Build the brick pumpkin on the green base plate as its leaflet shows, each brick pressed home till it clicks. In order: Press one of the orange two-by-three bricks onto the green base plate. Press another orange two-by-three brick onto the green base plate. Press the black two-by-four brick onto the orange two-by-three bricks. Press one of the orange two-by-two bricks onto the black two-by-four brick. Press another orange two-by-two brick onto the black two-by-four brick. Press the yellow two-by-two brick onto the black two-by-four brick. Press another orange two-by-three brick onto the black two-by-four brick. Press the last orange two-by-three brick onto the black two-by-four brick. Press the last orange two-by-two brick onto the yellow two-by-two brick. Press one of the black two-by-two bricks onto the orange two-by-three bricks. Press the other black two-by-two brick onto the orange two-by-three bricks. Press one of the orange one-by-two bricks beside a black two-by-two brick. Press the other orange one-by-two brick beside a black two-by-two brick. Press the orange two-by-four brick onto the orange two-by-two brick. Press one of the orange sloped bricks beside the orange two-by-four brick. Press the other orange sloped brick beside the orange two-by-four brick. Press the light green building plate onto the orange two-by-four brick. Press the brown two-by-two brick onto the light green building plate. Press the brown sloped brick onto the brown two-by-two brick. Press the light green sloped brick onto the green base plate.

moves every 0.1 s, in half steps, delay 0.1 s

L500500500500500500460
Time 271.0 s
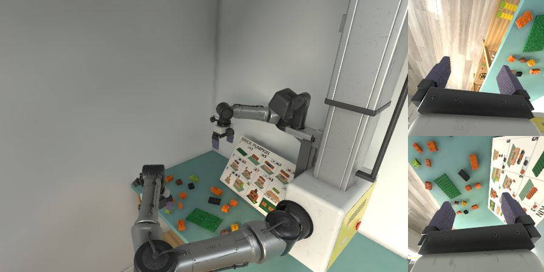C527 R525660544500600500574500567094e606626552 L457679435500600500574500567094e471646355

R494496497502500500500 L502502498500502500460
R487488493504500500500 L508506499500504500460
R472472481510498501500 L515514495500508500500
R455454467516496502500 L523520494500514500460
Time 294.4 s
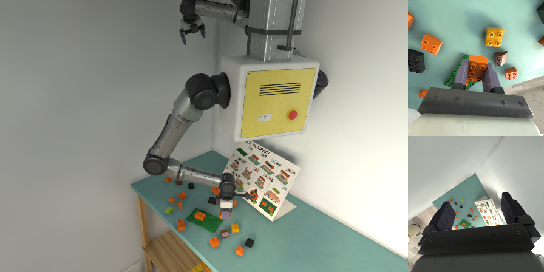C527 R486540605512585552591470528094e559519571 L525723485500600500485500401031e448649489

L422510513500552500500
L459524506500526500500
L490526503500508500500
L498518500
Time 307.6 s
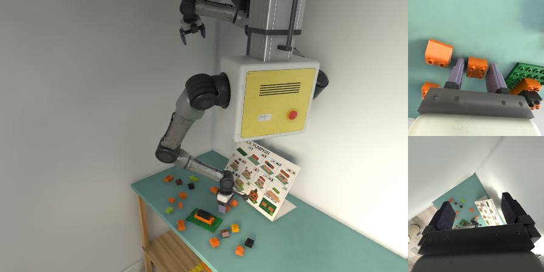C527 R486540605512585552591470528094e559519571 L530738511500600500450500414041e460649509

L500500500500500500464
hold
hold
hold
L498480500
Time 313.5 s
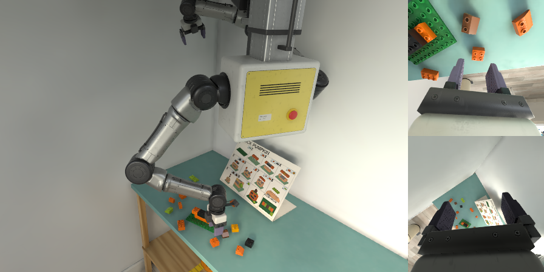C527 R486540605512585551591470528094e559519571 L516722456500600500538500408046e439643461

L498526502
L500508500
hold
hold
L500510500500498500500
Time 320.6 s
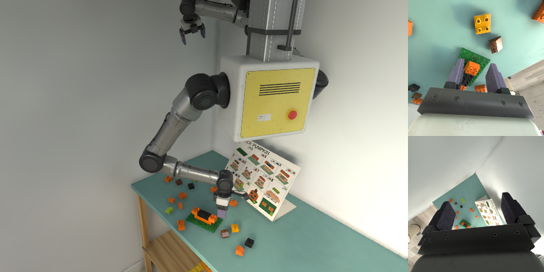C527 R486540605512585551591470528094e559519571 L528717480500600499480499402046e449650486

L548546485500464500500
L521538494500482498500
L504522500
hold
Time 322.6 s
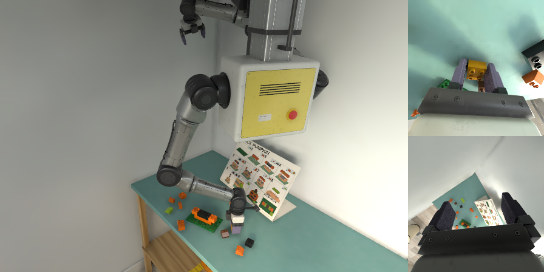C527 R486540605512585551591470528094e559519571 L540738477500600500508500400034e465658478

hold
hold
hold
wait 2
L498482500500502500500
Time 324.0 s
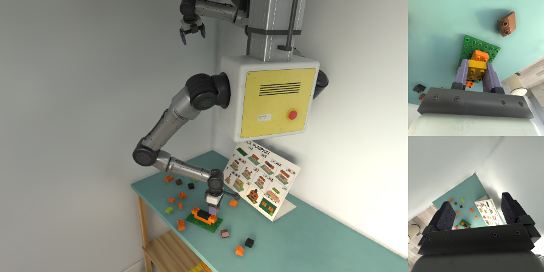C527 R486540605512585552591470528094e559519571 L512719488500600500459500409031e440642492

L456514516500518500500
L485524507
L498520504
L498512500
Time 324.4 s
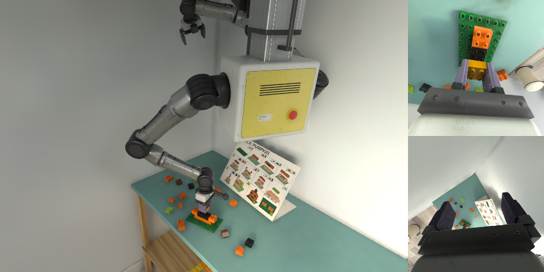C527 R486540605512585552591470528094e559519571 L503721492500600500448500415031e432634494

L502508500
hold
L500502500
hold
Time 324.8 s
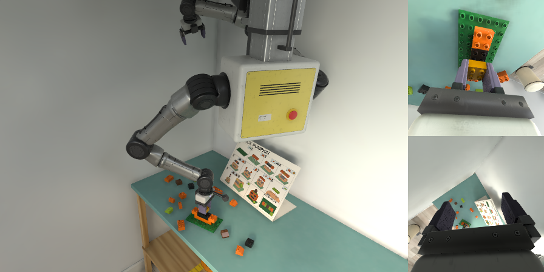C527 R486540605512585552591470528094e559519571 L503723492500600500448500414031e433635494

hold
hold
L500506498
L498514498
L500518498
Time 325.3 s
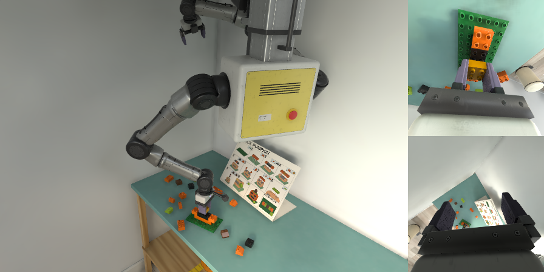C527 R486540605512585552591470528094e559519571 L503723491500600500448500414031e433635494

L500516500
L500514500
L500514500
L500514500
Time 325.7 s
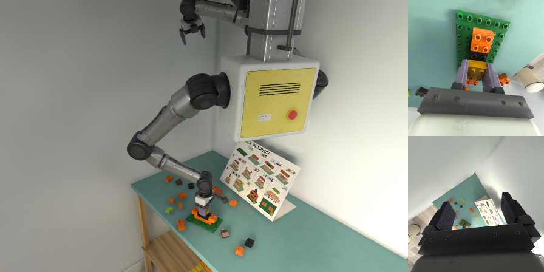C527 R486540605512585552591470528094e559519571 L503726491500600500448500414031e434636494

hold
hold
L500506500500500500512
L500500500500500500515
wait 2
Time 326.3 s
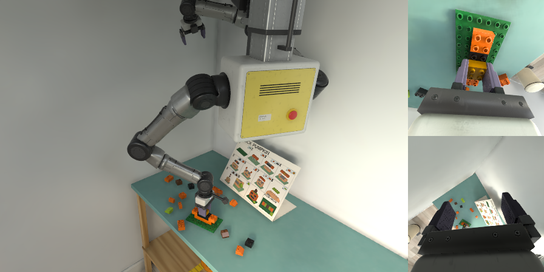C527 R486540605512585551591470528094e559519571 L503726491500600500448500414031e434637494

hold
hold
hold
L500482500
L498464500500494500500
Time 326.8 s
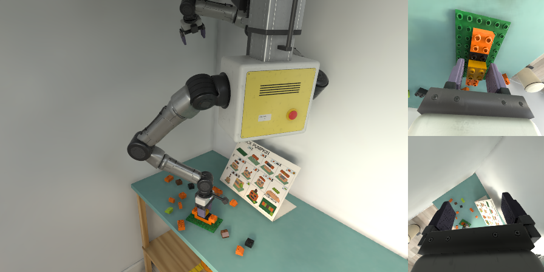C527 R486540605512585552591470528094e559519571 L503726491500600500448500414046e434637494

L494442499500468500500e474478481
L488434495500438500500e468476459
L473446489500418500500
L456470482500410500500
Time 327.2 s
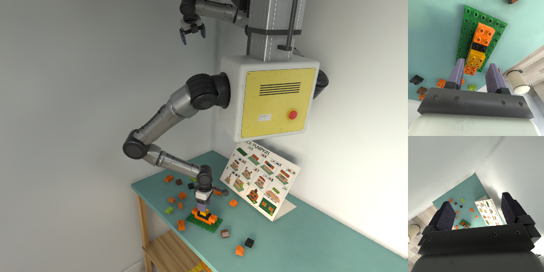C527 R486540605512585552591470528094e559519571 L502716491500600500468500405046e429633490

L448490479500406500500
L448498479500408500500
L450500479500408500500e476468437
L450500479500408500500
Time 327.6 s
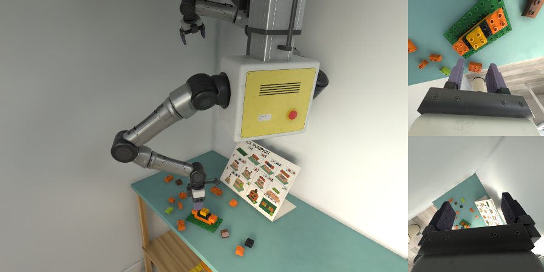C527 R486540605512585551591470528094e559519571 L493712487500600500531500405046e422627473

L450502479500408500500
L450506479500408500500
L452514479500408500500
L457526484500410500500
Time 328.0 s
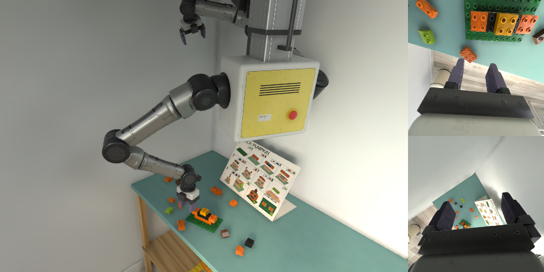C527 R486540605512585551591470528094e559519571 L482712483500600500583500444046e418620462

L469546487500412500500e508506479
L485558492500420500500
L494556497500442500500
L498542500500466500500
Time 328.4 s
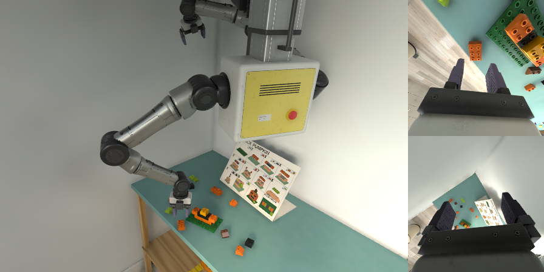C527 R486540605512585551591470528094e559519571 L476721480500600500600500502046e420620456

L500524500500486500500
hold
L500500500
hold
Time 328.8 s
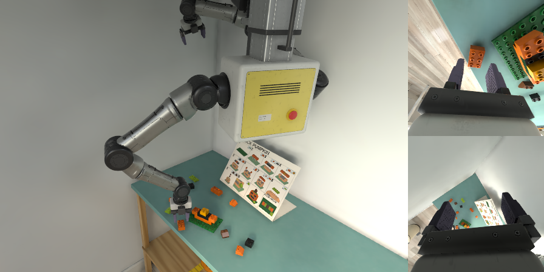C527 R486540605512585551591470528094e559519571 L476727480500600500598500518046e422624456

L500502500
L500510500
L500520500
L500536502500498500500
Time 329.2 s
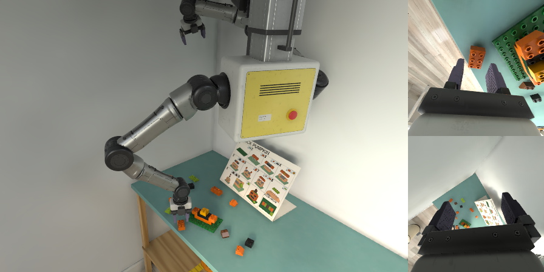C527 R486540605512585551591470528094e559519571 L475728480500600500598500517046e422624456

L502548502
L502542502
L500530500
hold
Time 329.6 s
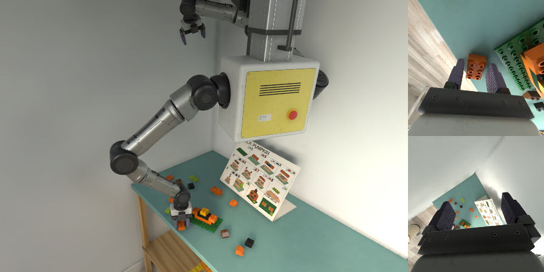C527 R486540605512585551591470528094e559519571 L476736481500600500598500518046e426629457

hold
L500500500
L500500500500500500460
L500500500500500500460
L500500500500500500460
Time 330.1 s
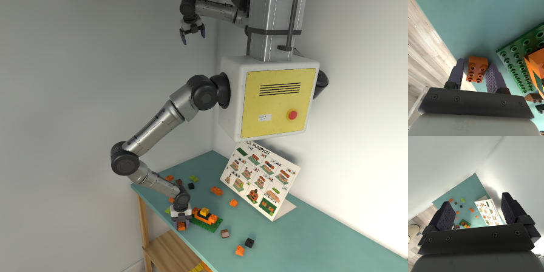C527 R486540605512585552591470528094e559519571 L475737480500600500598500518046e427630457

L500500500500500500460
hold
hold
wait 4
L500486500500498500500
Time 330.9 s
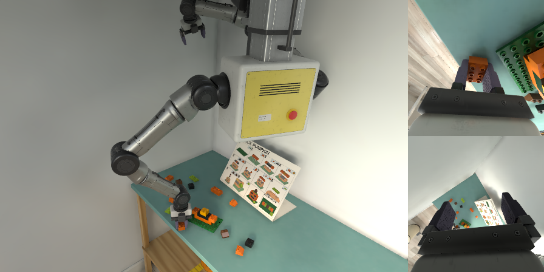C527 R486540605512585552591470528094e559519571 L476737480500600500598500518031e427630457

L502468502500490500500
L513442511500468500500
L530426525500446500500e489482489
L548428541500428500500
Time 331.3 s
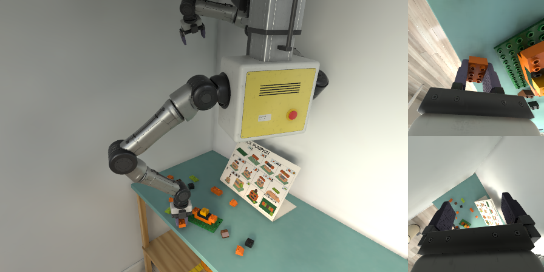C527 R486540605512585551591470528094e559519571 L476731481500600500596500528031e425627455

L559440552500420500500
L567448557500422500500
L563454554500432500500
L546480541500454500500
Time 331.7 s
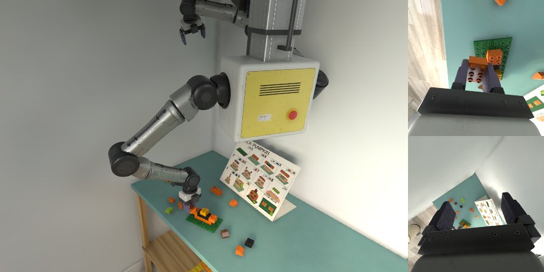C527 R486540605512585551591470528094e559519571 L488718490500600500569500572031e428630454

L526508523500478500500e523526512
L509520509500492500500
L502518504
L500512500
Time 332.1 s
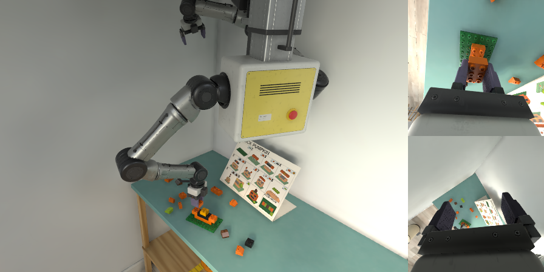C527 R486540605512585552591470528094e559519571 L494717496500600500552500586031e433636455

L500508498
hold
hold
hold
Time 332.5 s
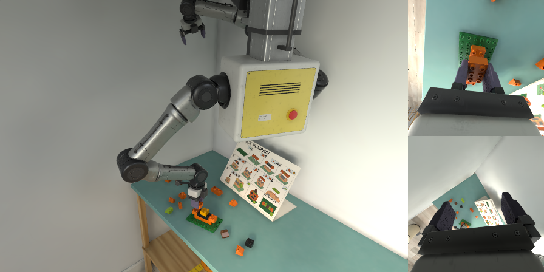C527 R486540605512585551591470528094e559519571 L494719496500600500551500586031e433636455

L500506502
L500514504500502500500
L502520502
L502520500
L502520498
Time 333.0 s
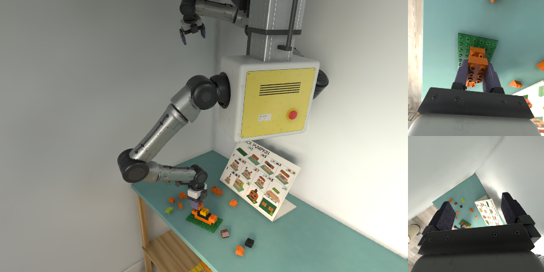C527 R486540605512585552591470528094e559519571 L494721497500600500552500585031e434637456

L502518498
L502516498
L500516500
L500516500
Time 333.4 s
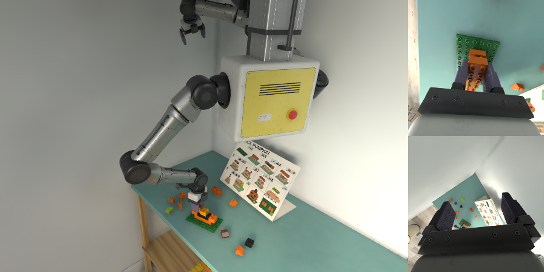C527 R486540605512585551591470528094e559519571 L495725496500600500552500585031e436639456

L500516500
L500518500
hold
hold
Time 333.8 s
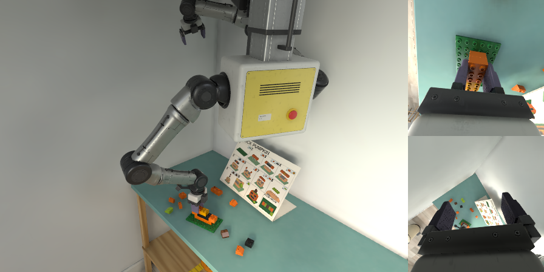C527 R486540605512585551591470528094e559518571 L495726496501600500552500585031e437639456

L500506500500500500512
L500500500500500500515
hold
hold
hold
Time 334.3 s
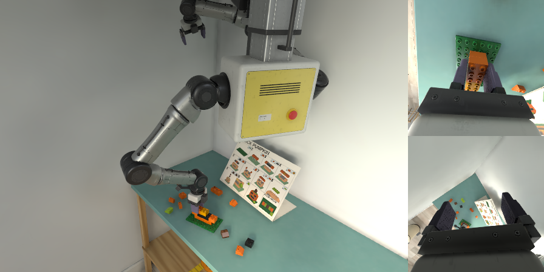C527 R486540605512585551591470528094e559519571 L495726496500600500552500585038e436639456

hold
hold
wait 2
L500480500
L498458504500504500500
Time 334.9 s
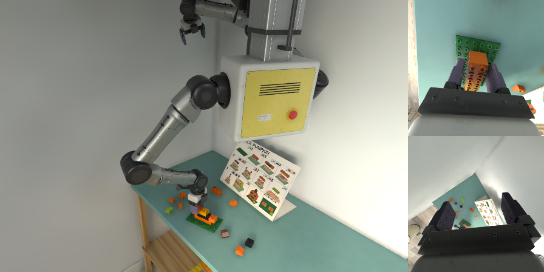C527 R486540605512585552591470528094e559519571 L495726496501600500552500585046e436639456

L484434525500516500500e466474521
L469426555500532500500
L449446589500548500500
L435478608500560500500
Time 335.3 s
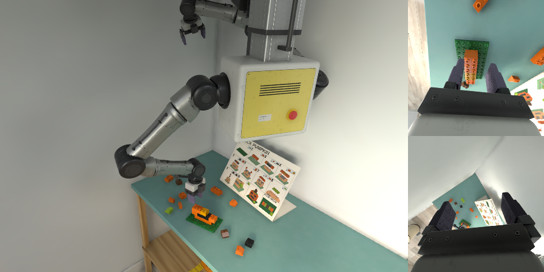C527 R486540605512585552591470528094e559519571 L491713504501600500564500576046e430635459

L428498622500568502500
L428500624500572500500e477474588
L430500624500576500500
L428500622500578500500
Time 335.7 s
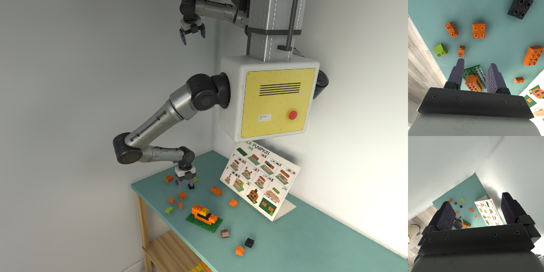C527 R486540605512585552591470528094e559519571 L476712528500600499593500538046e425630475

L428500622500580500500
L430500622500578500500
L428502622500574500500
L430510618500568500500
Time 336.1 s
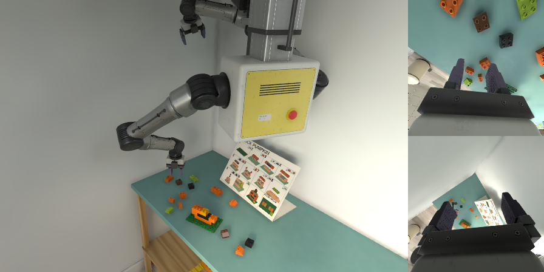C527 R486540605512585552591470528094e559519571 L462712553500600499599500484046e423625492

L440538603502560500500e532502582
L454566580502550500500
L475572546500532500500
L490558517500518500500
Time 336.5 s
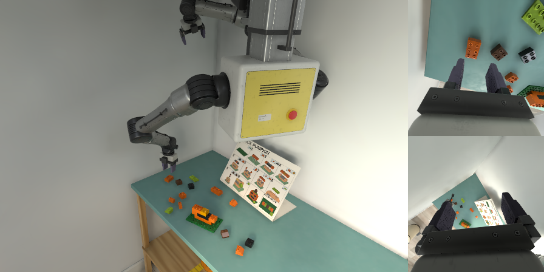C527 R486540605512585552591470528094e559519571 L450721573500600500585499447046e430625508

L498532500
hold
hold
hold
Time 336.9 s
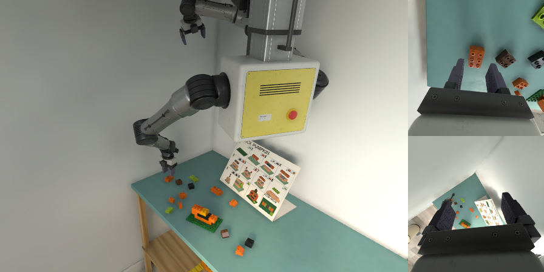C527 R486540605512585552591470528094e559519571 L450727574500600500582499443046e435629512

hold
hold
L500502498
hold
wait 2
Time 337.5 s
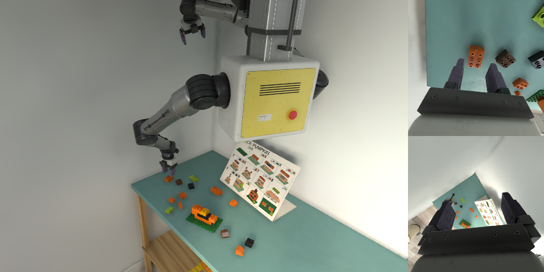C527 R486540605512585551591470528094e559519571 L450727573500600500582500443046e435629512

L500510500
L500520500500498500500
L502538502
L502546502500496500500
